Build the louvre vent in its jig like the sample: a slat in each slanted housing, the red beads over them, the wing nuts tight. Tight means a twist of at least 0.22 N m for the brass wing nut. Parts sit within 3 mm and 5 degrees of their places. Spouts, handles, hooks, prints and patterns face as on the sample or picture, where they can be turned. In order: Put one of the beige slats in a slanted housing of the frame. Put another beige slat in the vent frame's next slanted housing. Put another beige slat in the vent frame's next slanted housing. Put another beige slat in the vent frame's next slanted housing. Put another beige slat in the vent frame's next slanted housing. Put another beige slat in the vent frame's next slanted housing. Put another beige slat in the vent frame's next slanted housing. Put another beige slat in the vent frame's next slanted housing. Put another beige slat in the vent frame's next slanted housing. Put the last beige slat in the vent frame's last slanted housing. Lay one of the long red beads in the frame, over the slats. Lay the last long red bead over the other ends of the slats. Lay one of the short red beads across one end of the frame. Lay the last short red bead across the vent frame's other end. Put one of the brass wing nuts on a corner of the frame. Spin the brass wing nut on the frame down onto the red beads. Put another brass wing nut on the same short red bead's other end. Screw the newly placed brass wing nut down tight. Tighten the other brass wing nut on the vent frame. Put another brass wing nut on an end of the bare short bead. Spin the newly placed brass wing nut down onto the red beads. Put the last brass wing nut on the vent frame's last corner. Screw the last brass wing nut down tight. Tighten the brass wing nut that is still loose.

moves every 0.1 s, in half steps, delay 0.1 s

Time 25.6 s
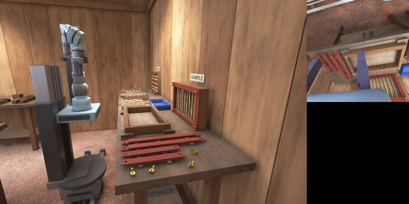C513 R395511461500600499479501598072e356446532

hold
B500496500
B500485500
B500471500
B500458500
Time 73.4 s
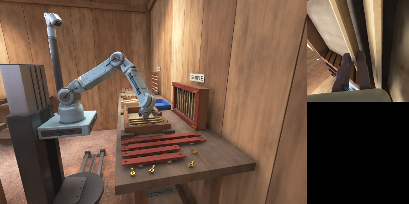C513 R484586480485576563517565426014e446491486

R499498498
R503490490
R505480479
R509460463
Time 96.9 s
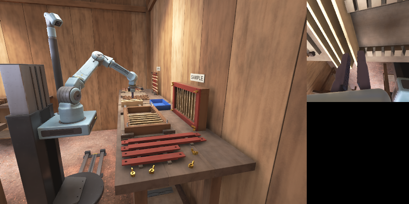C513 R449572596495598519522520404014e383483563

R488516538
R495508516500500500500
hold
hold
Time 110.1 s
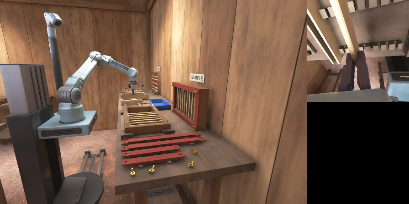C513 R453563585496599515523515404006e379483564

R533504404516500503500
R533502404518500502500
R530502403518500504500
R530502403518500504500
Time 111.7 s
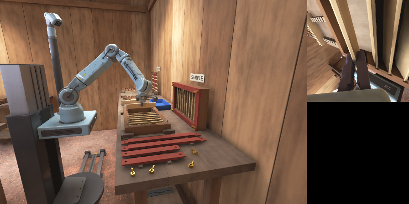C513 R479568505486577562517564425006e432476509

R499518504
hold
hold
hold
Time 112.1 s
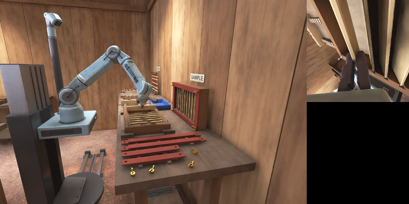C513 R479571505485577562517564425006e434479508

R498508507
R496514512e503510516
R495520516
R496522518
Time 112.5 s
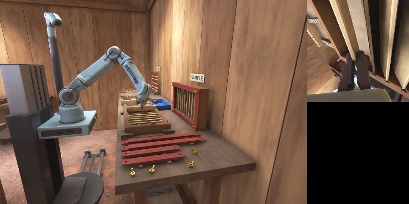C513 R478573507485577562517564425006e435480509

R496526520
R495530527
R493536530
R493536530
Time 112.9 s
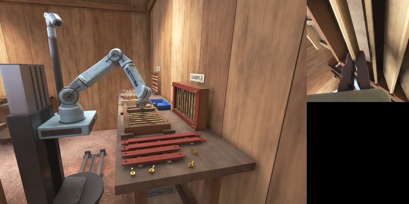C513 R477580512485577562517564425006e436483513

R494530525
R494522519
R497512510
hold
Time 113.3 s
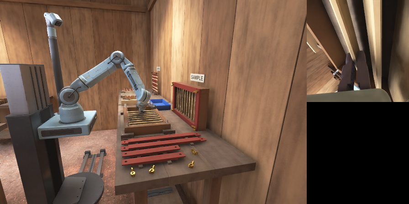C513 R476586517485577563517564425006e437487517

hold
hold
R500500500500500500510
R500500500500500500508
hold
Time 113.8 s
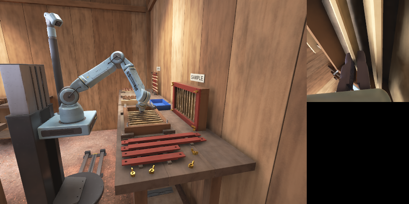C513 R476586517485577563517564425011e437487518

hold
R502494495
R504486486
R507470470
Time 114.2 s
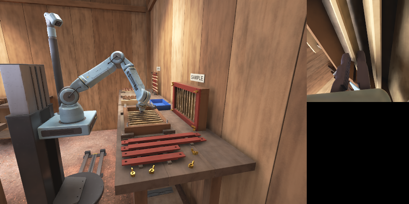C513 R476585517485577563517564425014e438487517

R510448456
R504442475497500499500
R489450523493500498500
R475468570489500498500
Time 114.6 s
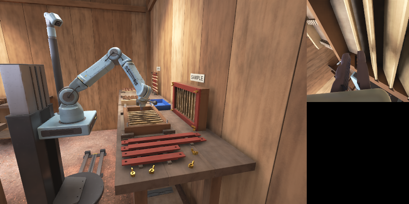C513 R477575511486578561518563424014e435481512

R470484591486500496500
R468496598486500496500
R466498603486500496500
R467498602486500496500
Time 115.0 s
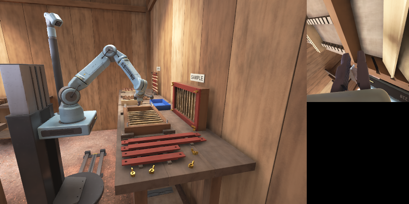C513 R471572531488584553519555418014e422475526

R467498600487500498500
R467498600487500498500e433506570
R469498600486500496500
R469498601486500496500
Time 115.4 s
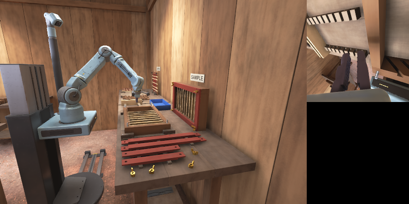C513 R463571553489589544520546413014e408475542

R467498602488500496500
R467498600488500496500
R467498602487500498500
R469498600487500498500
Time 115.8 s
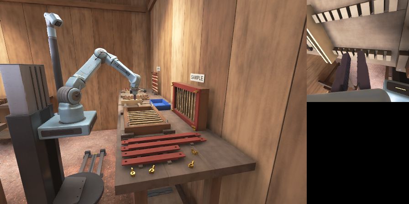C513 R456571575492593535521536409014e393478554

R469498600486500496500
R467498602488500496500
R469500600488500496500
R469508595489500498500
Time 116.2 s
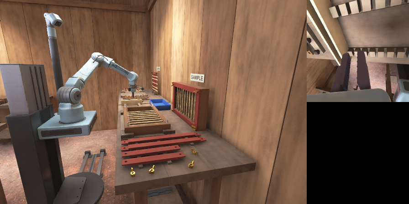C513 R449570598494597525522526406014e382485565

R472518590489500498500
R478520571490500497500
R485518548
R491510524497498499500
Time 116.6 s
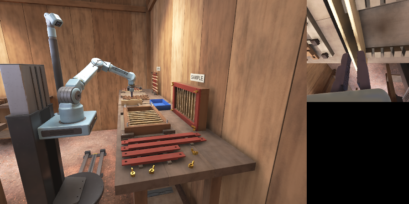C513 R443574615496598517522518404014e376495573

R499504509
hold
hold
hold
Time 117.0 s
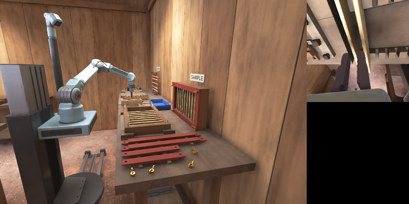C513 R443575617496599516523517404014e375497574

R501508496493500498500
R502518489484502497500
R502530487478502497500e491540522
R504534486477500495500e488552527
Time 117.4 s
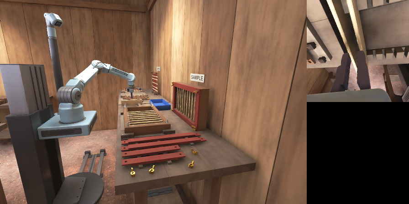C513 R443577615498600509522509403014e375500576

R503538490486498496500e487552524
R501536497495500498500
R501528502
R498520505
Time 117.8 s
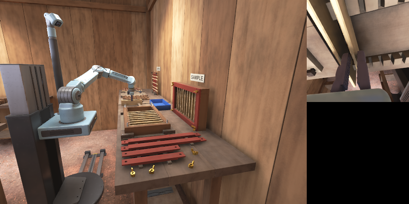C513 R444585614500600500522500402014e373510580

hold
R500504500
R500500500
hold
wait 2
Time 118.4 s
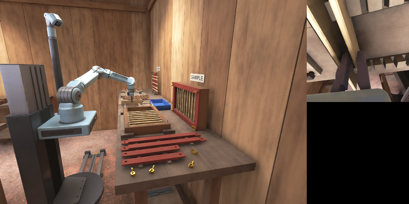C513 R443587614500600500522500403014e373511581

R500500500500500500486
hold
hold
hold
hold
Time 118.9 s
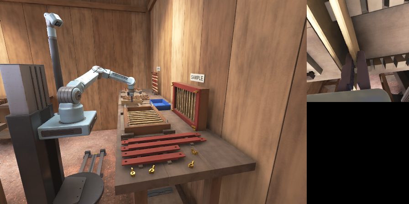C513 R443587614500600500522500403006e373511581

hold
R500492500
R500478500
R500456500
R500430500
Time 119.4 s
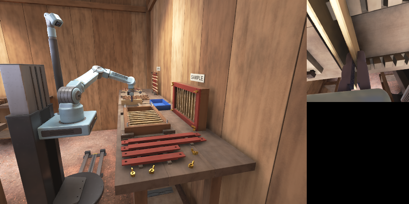C513 R444585614500600500522500403006e373510581

R502412495
R505406484503500501500
R513428458508500504500
R525464424514500504500
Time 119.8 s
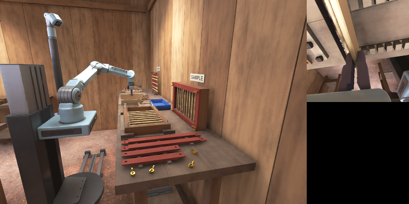C513 R444565612500600502522502403006e373496574

R533492404518500504500
R533500398518500504500
R534502397518500504500
R534502397519500506500
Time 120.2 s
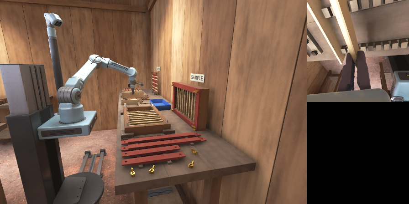C513 R450563594497599513522513403006e376487568

R534504397521500505500e553460452
R533502398520500504500
R533502400518500504500
R533502398518500504500
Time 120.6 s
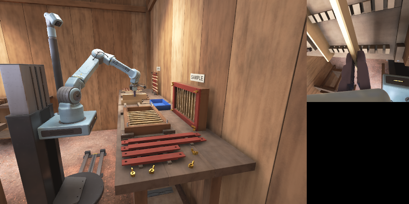C513 R458564572494596528522529407006e388478557

R533502398519500506500
R534502397519500506500
R535502399518500504500
R534500397520500504500
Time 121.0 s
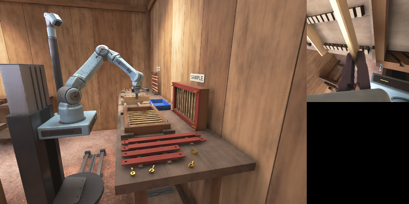C513 R465564549490590542521543412006e403473543

R533500398521500505500
R533502400519500506500
R531508407518500504500
R528518416518500504500
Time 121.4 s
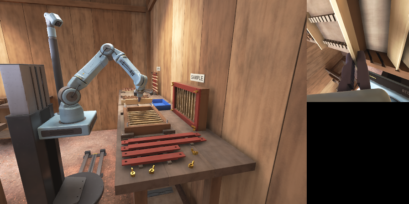C513 R472564527487583555519556420006e419473526

R522528442511500502500
R509532476505500502500
R500524500
R501512502
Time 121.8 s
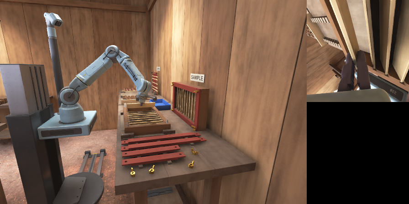C513 R477570514485577562517564425006e431478515

R500502500
hold
hold
R498508505
R498516511
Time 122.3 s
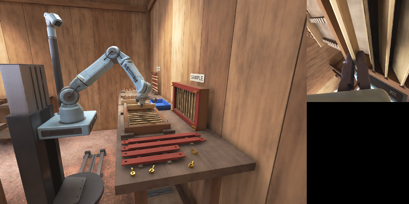C513 R477571514485577562517564425006e431479516

R497520516
R496520518
R493526523
R495532527e505520528
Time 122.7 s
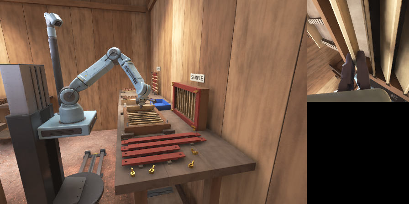C513 R476575518485577562517564425006e432481518

R493536528
R493536528
R494530525
R496522520
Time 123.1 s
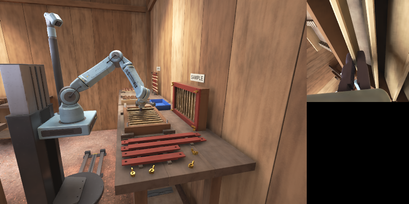C513 R474583524485577562517564425006e434486524

R498512511
hold
hold
R500500500500500500500
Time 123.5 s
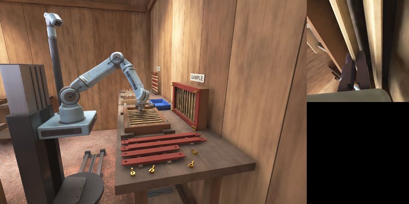C513 R474586526485577563517564425006e434488526

hold
R500500500500500500510
R500500500500500500508
hold
hold
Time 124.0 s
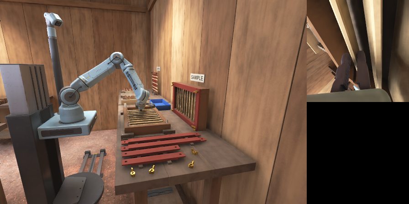C513 R474586526485577563517564425014e434488526

R501498497
R503492490
R504480480
R507460464
R510444461
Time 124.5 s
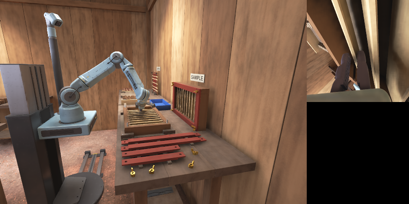C513 R474584524485577563517564425014e434486524

R498444494495500498500
R483454542489500498500
R472474579487500498500
R471492593487500498500
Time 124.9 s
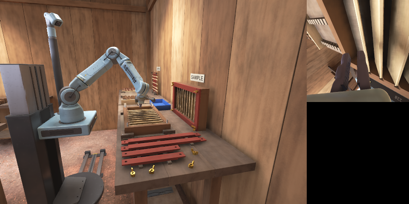C513 R473572526486580558518560422014e424477527

R469498600486500496500
R467498600486500496500e431500577
R468498598486500496500
R469500600486500496500
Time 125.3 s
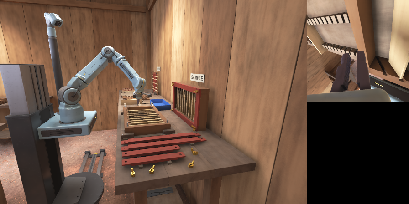C513 R467571545488585551519552417014e413476539

R468498598488500496500
R468498598489500498500
R467498600487500498500
R469498600486500496500
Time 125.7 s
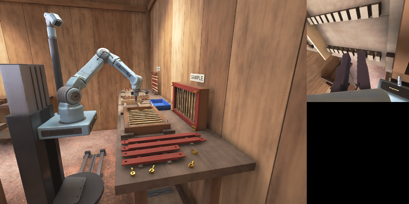C513 R460571567490590542520543412014e398478553

R469498600488500496500
R469498600488500496500
R468498598486500496500
R467498600486500496500e450542545
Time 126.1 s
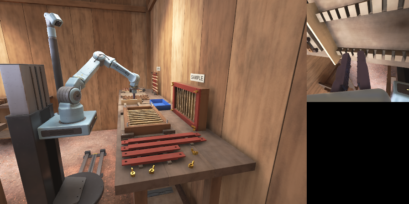C513 R453571588492594533521534408014e385484563

R467500600487500498500e458548544
R469504600489500498500e465552540
R472512590489500498500
R475520581490500497500
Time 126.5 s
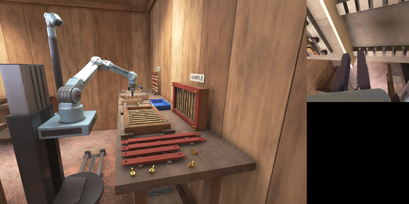C513 R446571610494597523522523405014e376494572

R482520557493500498500
R488514534496500499500
R496506514
R499502504
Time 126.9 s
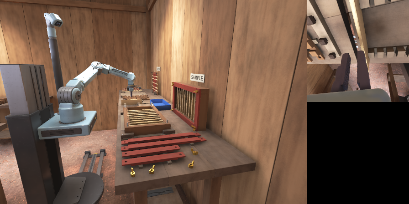C513 R442574623496599516522517404014e374503577

hold
R500500500
R500502500499498498500
R501508496493498498500
R503518490484500497500
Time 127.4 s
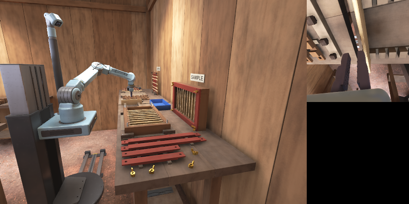C513 R441575624496599516522517404014e374503578

R504528486479500495500
R504534486477500495500
R503536490484500497500e495542516
R503536497e489544517
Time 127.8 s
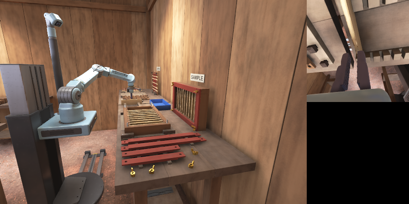C513 R442580621499600502523502403014e374509580

R497528503
R498522505
hold
R500504500
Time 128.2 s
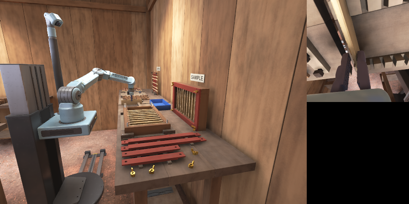C513 R442587621500600500523500403014e372516583

hold
hold
R500500500500500500486
hold
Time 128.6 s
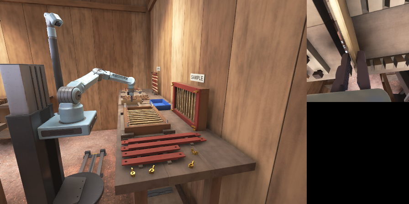C513 R442587621500600500523500403014e372516583

hold
hold
R500498500
R500486500
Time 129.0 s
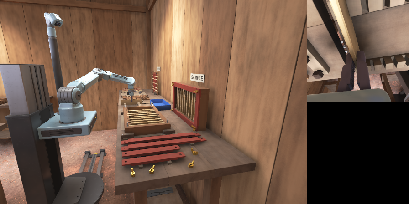C513 R442587621500600500523500403006e372516583

R500470500
R500442500
R500420500
R503410490502500499500
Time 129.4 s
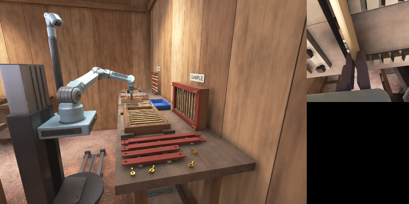C513 R442580621500600500523500403006e372512582

R509414476504500501500
R517444445510500503500
R528478416516502505500
R533496400519502506500
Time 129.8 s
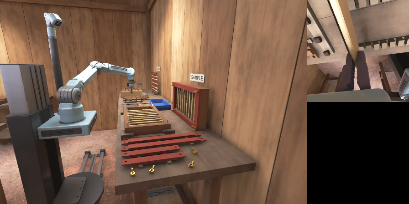C513 R444564615499600504523504403006e372500576

R533502398518500504500e522450467
R533504400518500504500e530454464
R532502402520500504500e541454459
R533502400520500504500
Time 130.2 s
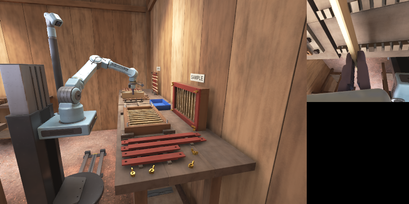C513 R451564593496598518522519404006e377488569

R533502398518500504500
R533502400519500506500
R534502402519500506500
R535502399518500504500
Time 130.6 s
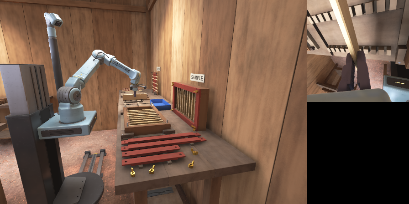C513 R458564571492594533521534408006e389479558

R534502402520500504500
R533500400521500505500
R533502400519500506500
R534502402518500504500
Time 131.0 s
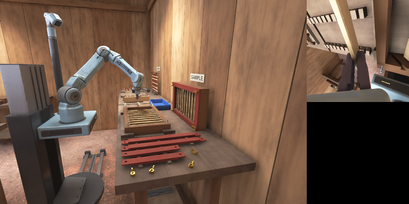C513 R467564547489587549520550416006e410474539

R533504404518500504500
R529512412518500504500e571518435
R523524426516500505500
R514530461510500503500
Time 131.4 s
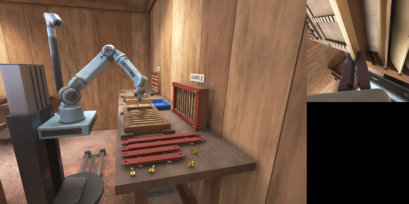C513 R473566529486580559518561423006e421476528

R505528490
R499518504
hold
hold
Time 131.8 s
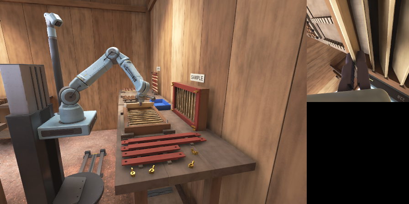C513 R474571524485577562517564425006e428480524

hold
R498508507
R498516511
R497520516
